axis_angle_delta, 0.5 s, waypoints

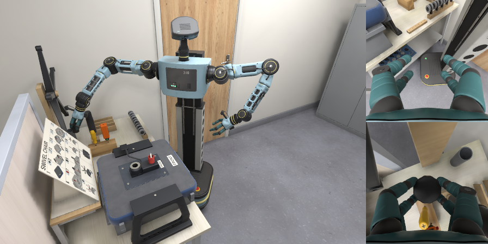R 372 -677 890, 17 -43 -89, -93 -37 0, 34, tips 19 -24 130, 19 26 130, -19 24 130, -19 -23 130. L 146 229 872, -5 -80 -60, -100 7 0, 59, tips 19 38 131, 19 -37 131, -19 -37 131, -19 37 131. Base. Camera 1299 366 1635, -81 -25 -52, -28 96 -2

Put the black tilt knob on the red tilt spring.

right position: 2.3 18.9 7.3; rotation: 0.06 0.05 1.00 24.1; gripper: 1.9; thumb: 0.0 2.6 -1.1; index: 0.2 -4.0 -2.2; middle: 0.2 -3.8 -2.1; ring: 0.2 3.7 -1.9
left position: 0.0 0.1 0.0; rotation: -0.99 0.13 0.04 0.1; gripper: 6.0; thumb: 0.0 0.0 0.0; index: 0.0 -0.1 0.0; middle: 0.0 0.0 0.0; ring: 0.0 0.0 0.0
base: 0.0 0.0 0.0
